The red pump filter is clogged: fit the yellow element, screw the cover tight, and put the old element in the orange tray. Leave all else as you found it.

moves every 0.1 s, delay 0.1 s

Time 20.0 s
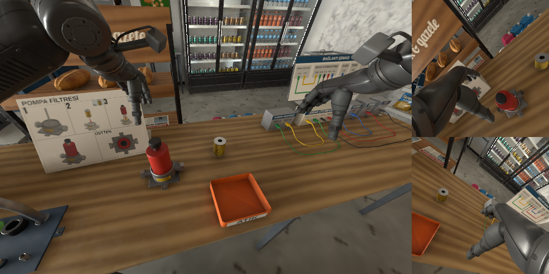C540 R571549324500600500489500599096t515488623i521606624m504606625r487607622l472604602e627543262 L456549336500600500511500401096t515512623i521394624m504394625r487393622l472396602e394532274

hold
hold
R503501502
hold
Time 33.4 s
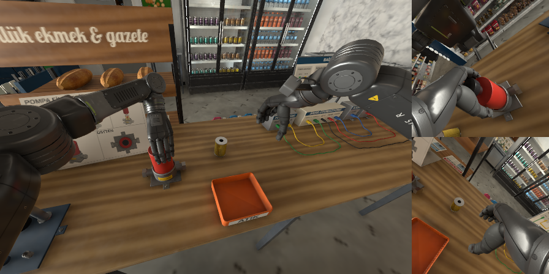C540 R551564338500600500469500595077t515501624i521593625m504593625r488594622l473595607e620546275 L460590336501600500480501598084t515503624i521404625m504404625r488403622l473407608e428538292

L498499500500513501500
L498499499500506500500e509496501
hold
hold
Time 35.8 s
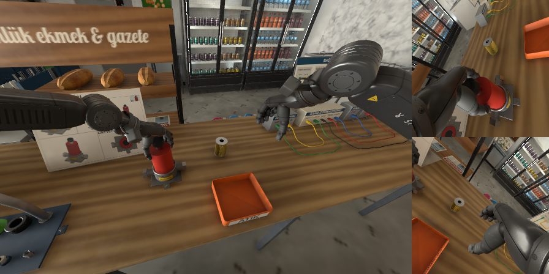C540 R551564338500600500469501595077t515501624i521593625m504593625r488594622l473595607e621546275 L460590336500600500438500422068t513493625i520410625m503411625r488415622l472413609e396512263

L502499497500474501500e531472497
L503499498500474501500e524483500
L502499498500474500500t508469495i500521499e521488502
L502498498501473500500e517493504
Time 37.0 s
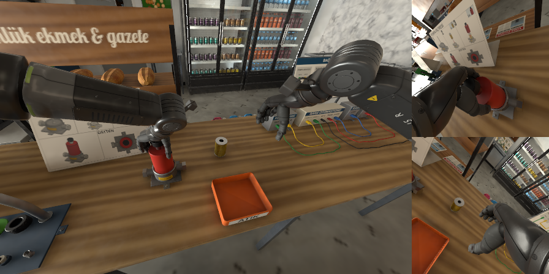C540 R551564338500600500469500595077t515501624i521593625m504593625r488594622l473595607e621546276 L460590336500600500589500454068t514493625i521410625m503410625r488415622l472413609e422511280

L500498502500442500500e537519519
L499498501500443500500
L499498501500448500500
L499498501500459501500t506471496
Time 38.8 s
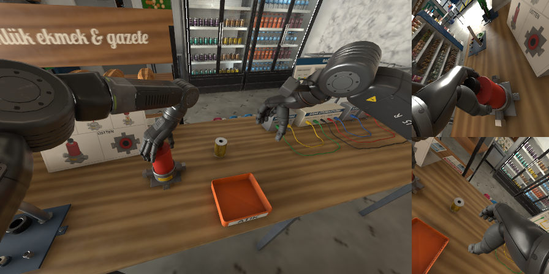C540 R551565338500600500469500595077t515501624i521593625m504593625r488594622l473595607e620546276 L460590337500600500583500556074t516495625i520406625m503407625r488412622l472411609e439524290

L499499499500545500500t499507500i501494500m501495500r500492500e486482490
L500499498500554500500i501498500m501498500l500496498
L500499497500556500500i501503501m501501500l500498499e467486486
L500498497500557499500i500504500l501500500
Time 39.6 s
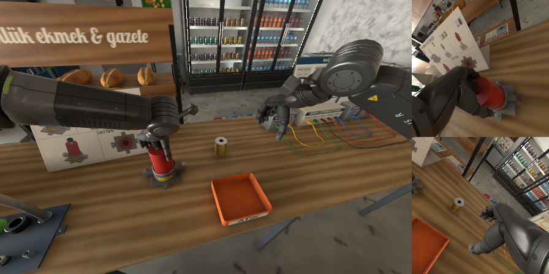C540 R551564338500600500469500595077t515501624i521593625m504593625r488594622l473595607e620546276 L461590336499600500562500422084t515503625i521404625m504404625r488404622l472404607e415515279

L498499497500556499500
L498499498500554499500e457517477
L498499499500548499500
L498500499500542499500
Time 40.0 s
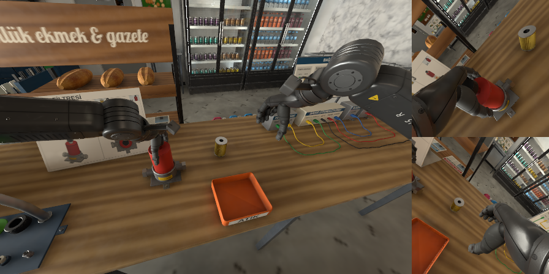C540 R551564338500600500469500595077t515501624i521593625m504593625r488594622l473595607e621546276 L461589335499600500487500401084t515503625i521404625m504404625r488404622l472403606e395520269

L498500500500539499500
L498499500500538499500
L497499500500538499500
L498500500500539500500
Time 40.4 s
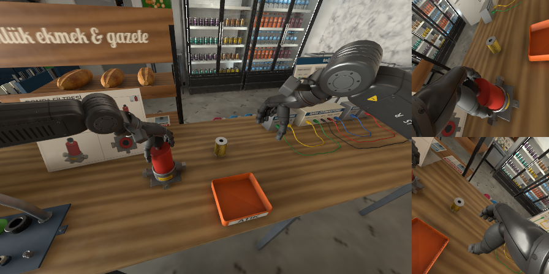C540 R551564338500600500469500595077t515501624i521593625m504593625r488594622l473595607e621546276 L460589335500600500430500428084t515503625i521404625m504404625r488404622l472403606e386532266

L498500500500541500500
L499500499500544500500
L499499499500549500500
L499499500500554500500e530518531
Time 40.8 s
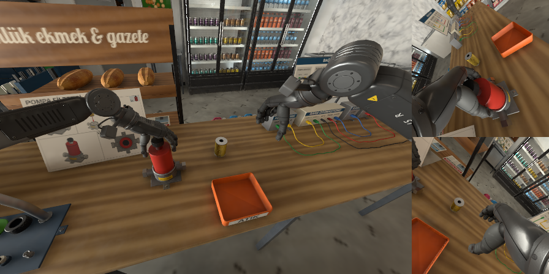C540 R551564338500600500469500595077t515501624i521593625m504593625r488594622l473595607e621546276 L460590335500600500404500474084t515503625i521404625m504404625r488404622l472403606e387541270

L499499500500557500500
L499499500500557500500e548505535
L500499500500557501500
L500499500500555501500
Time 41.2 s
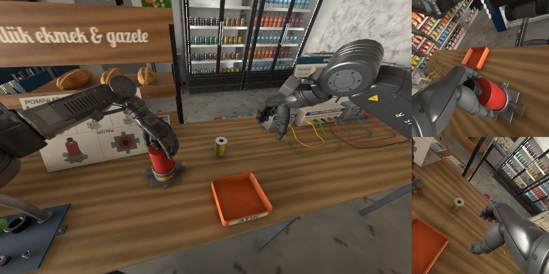C540 R551564338500600500469500595077t515501624i521593625m504593625r488594622l473595607e621546275 L460589336501600500414501552084t515503625i521404625m504404625r488404622l472403606e401546283

L500500500500546501500e549498521
L499499500500537502500e540491513
L499499499501533502500e536479509
L499499499501529501500e534471505
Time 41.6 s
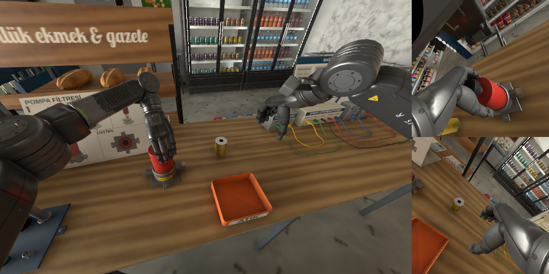C540 R551564338500600500469500595077t515501624i521593625m504593625r488594622l473595607e620546275 L460590336501600500467501594084t515503625i521404625m504404625r488404622l472403606e423543292

L498498500500524501500e532473501
L498498500500516501500
L499499499500508501500e512493499
L498500499501503500500
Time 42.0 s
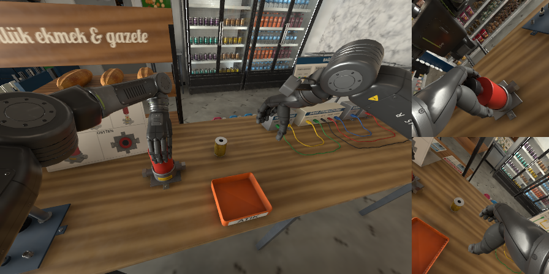C540 R551564338500600500469500595077t515501624i521593625m504593625r488594622l473595607e620546275 L460589336500600499491501600084t515503625i521404625m504404625r488404622l472403606e431535292

hold
L499499499500500500500
hold
hold
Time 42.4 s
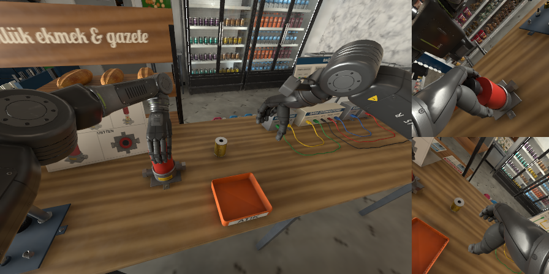C540 R551564338500600500469500595077t515501624i521593625m504593625r488594622l473595607e620546275 L460590336500600500492500600084t515503625i521404625m504404625r488404622l472403606e432534292

L499499498500499500500t500497500i500505500m500504500r500503500l500502501
L499499498500498500500t500492500i500511500m500509500r500509500l500506503
L499499498500495500500t500489500i500512500m500512500r500511500l500509503
L499499498500489500500t500490500i500501501m500505500r500504500l500509502
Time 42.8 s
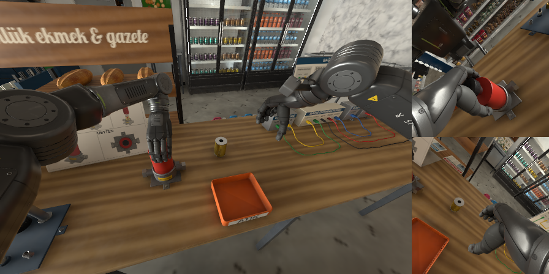C540 R551564338500600500469500595077t515501624i521593625m504593625r488594622l473595607e620546275 L460590336500600499490501600073t515498625i521410625m504410625r488410622l472407608e432534292

L499499499501471500500t500497500i500504500m500501499r500504500e476506497
L499499499501453500500t501483500i499511500m500503499
L498499497500444499500t501471498i499519499m500508499e444506484
L499499497500442499500t502467496i499520499m500509499e438510476
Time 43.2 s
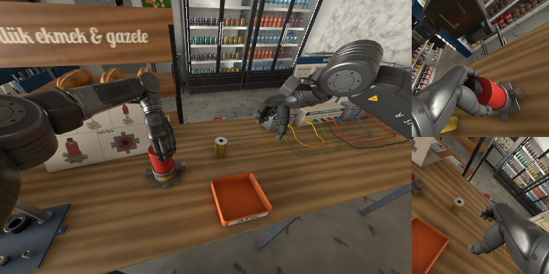C540 R551564338500600500469500595077t515501624i521593625m504593625r488594622l473595607e620546275 L459590336499600500445500584070t515496625i521411625m504411625r488415622l472414609e422536290

L500499497501441499500t503466496i499521499m500511500r500502500l500501500
L500498497501442500500m500511499
L500498497500442499500r500502500l500501500e458486466
L501499497500443499500t505467496
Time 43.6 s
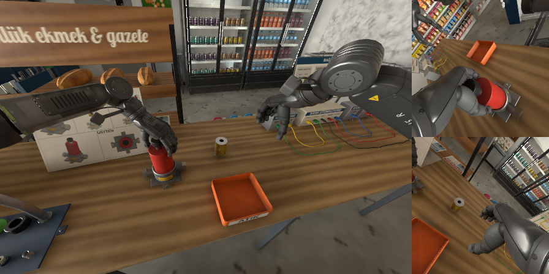C540 R551564338500600500469500595077t515501624i521593625m504593625r488594622l473595607e621546275 L460590336499600500401499515068t514495625i521411625m504411625r488417622l472415609e399536279

L501499497501448499500e480470469
L501499497501452500500r500504499
L501499497500458500500
L502499497500467500500e518456488
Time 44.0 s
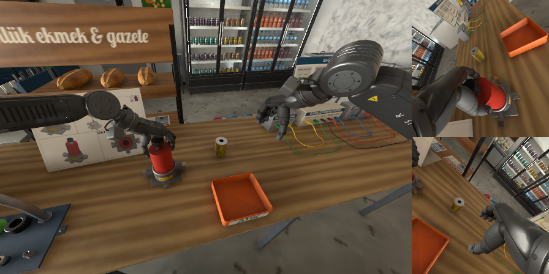C540 R551564338500600500469500595077t515501624i521593625m504593625r488594622l473595607e621546275 L460590336500600500416500445068t514495625i521411625m503411625r487418621l472416609e390525267

L502499497501472500500
L501499496501475501500
L501499496500475501500e537461494
L501499497500474501500e530474497
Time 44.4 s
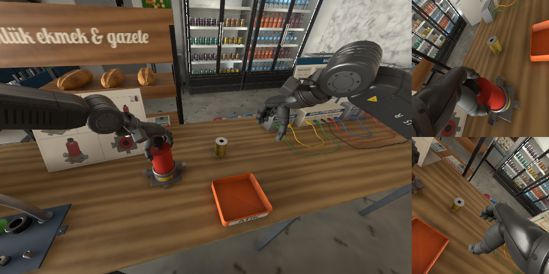C540 R551564338500600500469501595077t515501624i521593625m504593625r488594622l473595607e621546275 L460590336500600500449500414068t513494625i520411625m503411625r487418621l472416609e404503262

L501499497500473500500e522484500
L501499497500473500500t507467496i500521498r500504500e521488502
L501498497500473501500e517493505
L502499497500465501500e513503511
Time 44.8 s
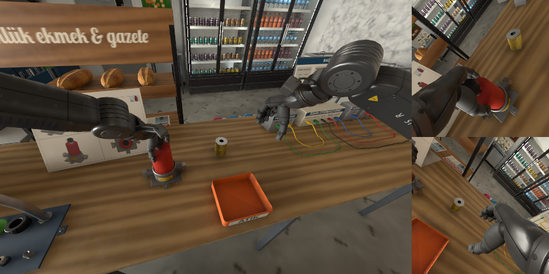C540 R551564338500600500469500595077t515501624i521593625m504593625r488594622l473595607e621546275 L460590336501600500481500402068t514494625i521411625m503411625r487418621l472416609e410499262

L502499498500453501500e512513521
L503499498500445501500e515522531
L503498499500442501500e517530537
L502498499500442501500e526528535
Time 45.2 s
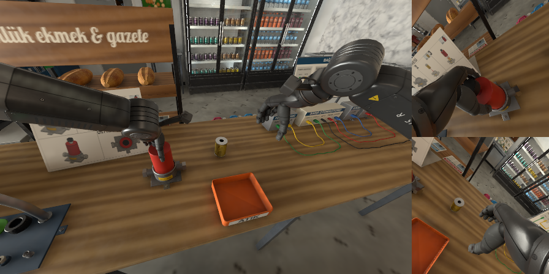C540 R551564338500600500469500595077t515501624i521593625m504593625r488594622l473595607e621546275 L460590336501600500556500417068t516494625i521410625m503411625r487418622l472416609e416506273

L502498499500443501500e534523530
L502498500500443501500
L501498500500443501500t502468495i499523498m501512499r501503500
L501498500500442501500
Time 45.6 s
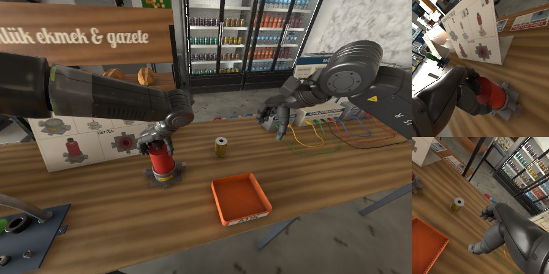C540 R551564338500600500469500595077t515501624i521593625m504593625r488594622l473595607e621546275 L460590336500600500597500475068t517494625i521410625m503411625r487418622l472416609e426513282

L501498500500442501500e531522516
L500498500500449500500
L500498500500461500500
L500498499500474500500t501469496r500504500
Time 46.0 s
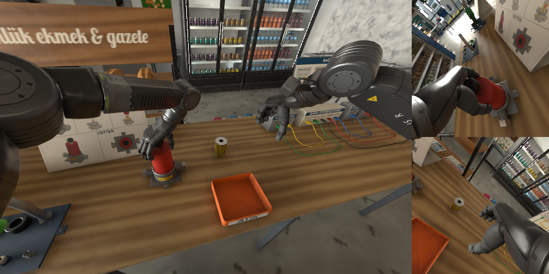C540 R551564338500600500469500595077t515501624i521593625m504593625r488594622l473595607e620546275 L460590337500600500584500554068t517493625i521410625m504410625r487418622l472416609e438523289

L500498499500485500500
L500498499500493500500
Lt500468496r500502500
hold
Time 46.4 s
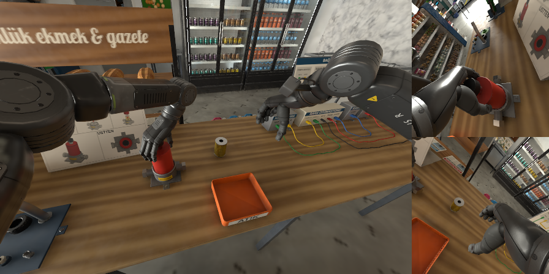C540 R551564338500600500469500595077t515501624i521593625m504593625r488594622l473595607e620546275 L460590336500600500575500566068t517494625i521410625m504411625r487418622l472416609e438525290

hold
Lt500477498i500516499m501508499
L500499499500503500500t500493500i500505500m500502500r500501500
L500499499500505500500t500501500i500499500m500499500r500499500l500499500
L500498499500508500500t500501500i500499500m500499500r500498500l500498500
L500498499500516500500t500502500i500498500m500498500r500498500l500498500e502491497
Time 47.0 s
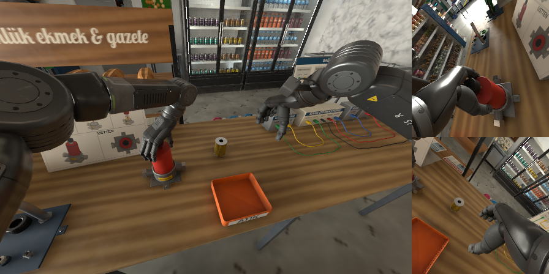C540 R551564338500600500469500595077t515501624i521593625m504593625r488594622l473595607e620546276 L460590336500600500577500563071t517495625i521409625m504410625r487418622l472416609e438525290

L500499499500526500500t499502500i500498500m500498500r500497500l500497500
L500499499500539501500t499506500i500495500m500494500r500492500l501495499
L499499498500550500500r500488500l500492498
L499498498500556500500t499504500i500498501m500497500l500494498
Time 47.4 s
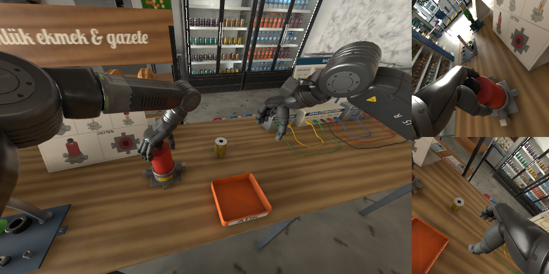C540 R551565338500600500469500595077t515501624i521593625m504593625r488594622l473595607e620546276 L460590337500600500597500523081t516500625i521404625m504404625r487411622l473410609e433518286

L500498497500556500500i500501501m500501500l500495498e464491487
L500499498500556500500i500502500l500497499
L500499498500557500500
L499499498500557500500e454499479
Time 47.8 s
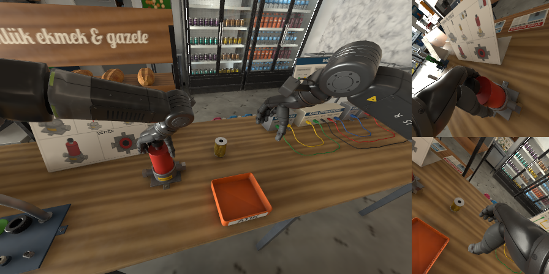C540 R551564338500600500469500595077t515501624i521593625m504593625r488594622l473595607e620546276 L460590336500600500583500444083t516502625i521404625m504404625r487404622l472403606e416515280

L499499497500556499500
L499499497500556499500e452511476
L498499498500556499500
L498499498500550500500
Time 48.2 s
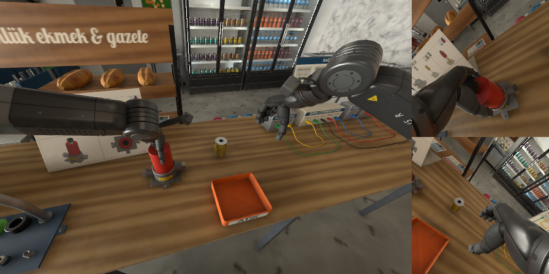C540 R551564338500600500469500595077t515501624i521593625m504593625r488594622l473595607e620546276 L461589336500600500526500403083t516502625i521404625m504404625r487404622l472403606e402517273

L498499499500545499500e471519485
L498499499500541499500
L498499500500540499500
L498500500500538499500e485533501
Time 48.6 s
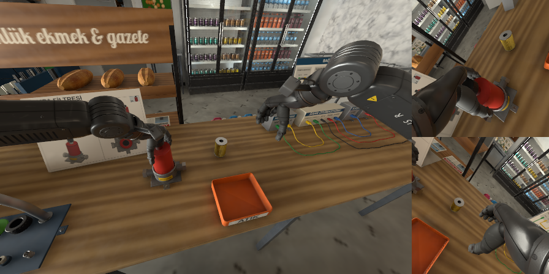C540 R551564338500600500469500595077t515501624i521593625m504593625r488594622l473595607e621546276 L461589335499600500459500409083t516502625i521404625m504404625r487404622l472403606e389525266

L498499501500539499500e489544507
L498500500500541500500e496551513
L498500499500545500500e506549519
L498499499500549500500
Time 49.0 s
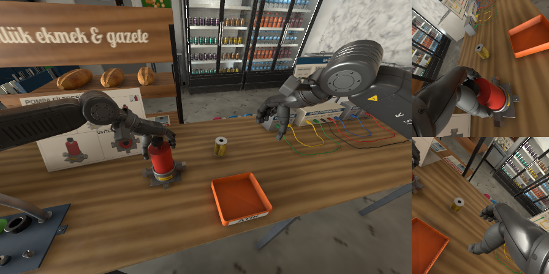C540 R551564338500600500469500595077t515501624i521593625m504593625r488594622l473595607e621546276 L460589335500600500416500446083t516502625i521404625m504404625r487404622l472403606e385541268

L498500500500554500500
L499499500500556500500
L500500500500558500500e547500534
L500499500500558500500
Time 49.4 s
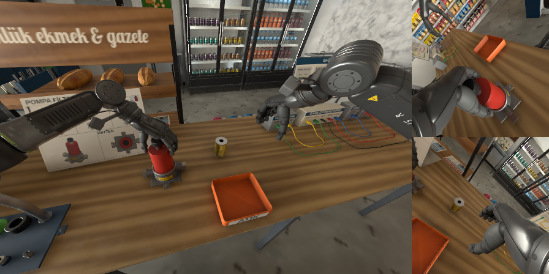C540 R551564338500600500469500595077t515501624i521593625m504593625r488594622l473595607e621546275 L459589335500600500401500517083t516502625i521404625m504404625r487404622l472403606e395552279

L500498500500556501500e556491529
L500499500500548502500
L500498500501539502500e541485515
L500498500501533501500e535472508
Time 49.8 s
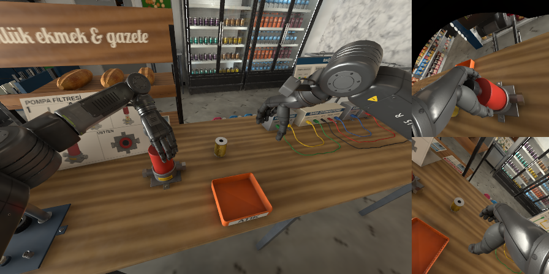C540 R551564338500600500469500595077t515501624i521593625m504593625r488594622l473595607e620546275 L459590336501600499442501582083t516502625i521404625m504404625r487404622l472403606e415549290

L499498499501530501500e534464505
L498498500501526501500e534467503
L498498500500519501500e527478500
L499498500500511501500
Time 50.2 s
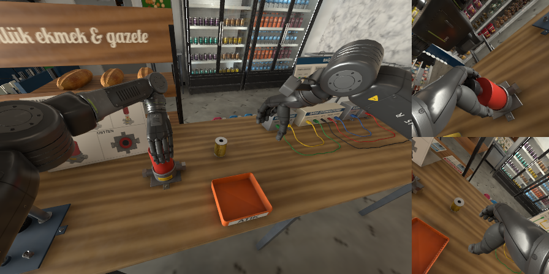C540 R551564338500600500469500595077t515501624i521593625m504593625r488594622l473595607e620546275 L459589336501600500486500599083t516502625i521404625m504404625r487404622l472403606e430535292

L499499499500505501500
hold
hold
hold
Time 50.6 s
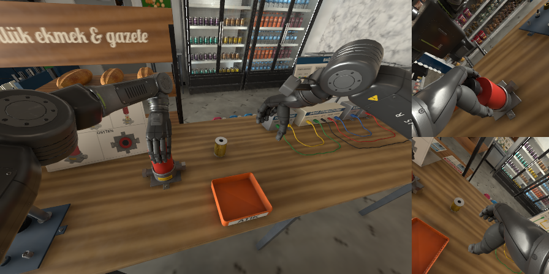C540 R551564338500600500469500595077t515501624i521593625m504593625r488594622l473595607e620546275 L459589336500600499492501600083t516502625i521404625m504404625r487404622l472403606e432534292

L500499498500499500500t499501499i500503500m500502500r501501500l500502501
L499499498500497499500t499495499i500508500m500507500r501506500l500506503
L499499499500495499500t500490500i500512500m500512500r500511500l500511503
L498499499501489500500t500488500i500506500r500511500
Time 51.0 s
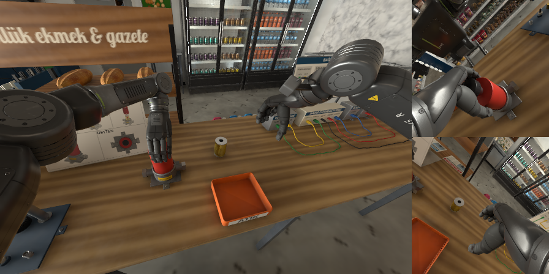C540 R551564338500600500469500595077t515501624i521593625m504593625r488594622l473595607e620546275 L459589336500600499490501599075t515500624i521410625m504409625r488408622l472408608e431535292

L499500498501471500500t500498500i500501500m500501500r500504500e476505497
L498500498501453500500t501488500i500508500m501502499r500503500
L498500498500444500500t502475499i499514500m501506499e446507484
L498499497500441500500t503464496i499520499m500510499e440509478
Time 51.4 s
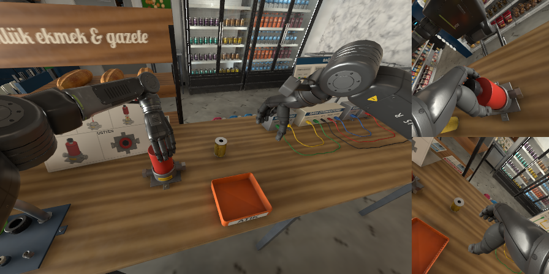C540 R551564338500600500469500595077t515501624i521593625m504593625r488594622l473595607e620546275 L459590336499600500445499584070t514496624i521411625m504411625r488416622l472415610e422536290

L499499497500442499500
L499498497501442499500t505465495i499521499m500512499r500502500l500502500
L500498496501441499500e457484465
Re499499501 L500499496501442499500t506466495e467476465
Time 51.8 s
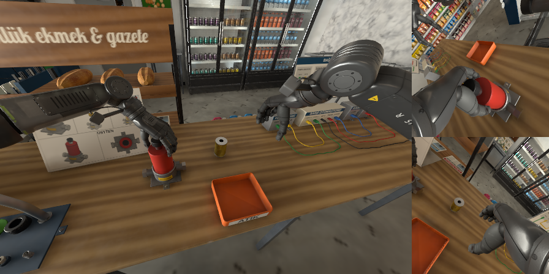C540 R551564338500600500469500595077t515501624i521593625m504593625r488594622l473595607e621546275 L460589336499600500401499516068t513494624i521411625m503411625r487417622l472416610e399536279

L501499496500446499500i500522498r500505499e481470470
L501499496500452499500e495463476
L501499497500458500500e509456482
L502499496500466500500
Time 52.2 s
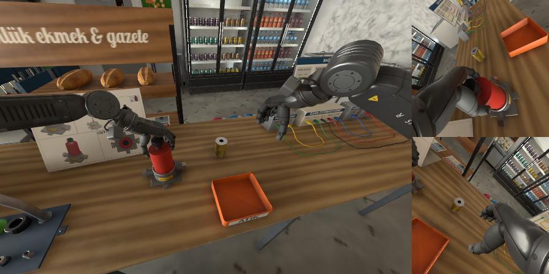C540 R551564338500600500469500595077t515501624i521593625m504593625r488594622l473595607e621546275 L460589336500600500417500444068t513494624i521411625m503411625r487418622l472417610e390524267

L502499496501472500500
L501499496501474500500
L501499496500474500500e536463495
L501499496500474500500e528476498
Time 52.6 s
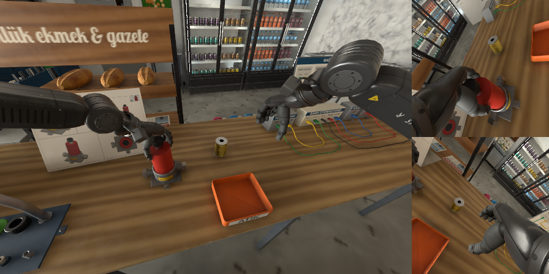C540 R551564338500600500469500595077t515501624i521593625m504593625r488594622l473595607e621546275 L460589336500600500447500415068t513494624i521411625m503411625r487418622l472417610e400506262

L501499496500474500500t507467495e521485500
L501499497500473501500e520489502
L502499497500473501500e516495505
L502499497500465501500t505469496i499523499e512503512
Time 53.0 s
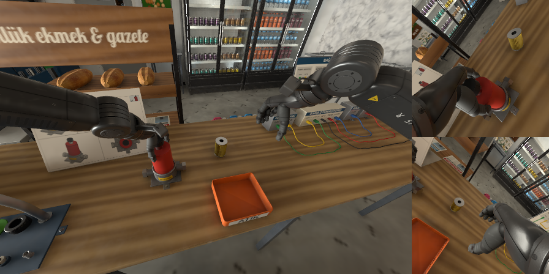C540 R551564337500600500469500595077t515501624i521593625m504593625r488594622l473595607e621545275 L460589335500600500487500401068t515493624i521410625m503411625r487419621l472417610e411498262

L502499498500453500500e512513522
L503499498501444500500e515522531
L503499499501442501500e518531537
L502499500500442501500t503469495r501502500e527528535
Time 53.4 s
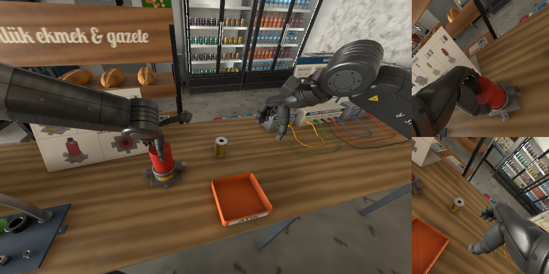C540 R551564338500600500469500595077t515501624i521593625m504593625r488594622l473595607e621546275 L460589336500600500557500418068t516493625i520410625m503411625r487419621l472417610e416506273

L502499500500442500500e535522530
L501499500500443501500t502468495
L501499500499442501500
L500499500499442500500
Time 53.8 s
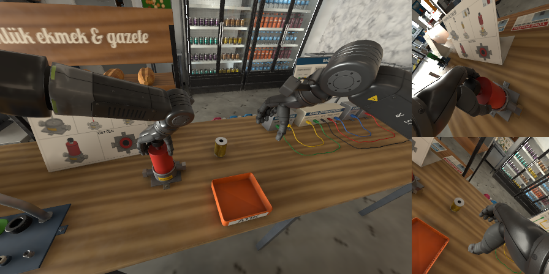C540 R551564338500600500469500595077t515501624i521593625m504593625r488594622l473595607e620546276 L460589336500600500599500488068t516494624i521410625m503411625r488419622l472417610e430515284

L500498500500443500500e527523516
L499498500500451501500t502469496r500503500
L499499499500462501500
L499498499500475500500
